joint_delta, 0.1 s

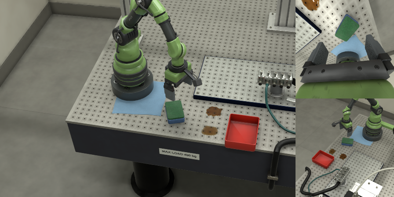R joints 30 29 119 -10 37 -15, 237 -139 154, 0 0 -100, -42 -91 0, 94. Camera 560 -1381 1343, -25 68 -69, 96 26 -8

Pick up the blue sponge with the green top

R504529541521419633500
